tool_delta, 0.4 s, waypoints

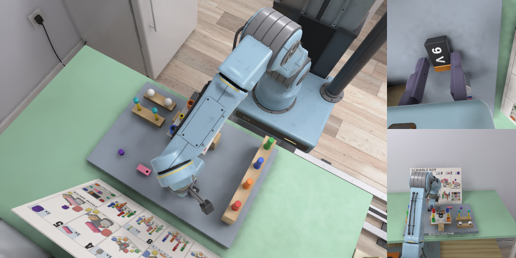R -17 804 172, 12 99 -8, -54 0 -84, 33. Camera 852, 1 91 41, 100 -1 0

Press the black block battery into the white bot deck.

R500500501500500500467
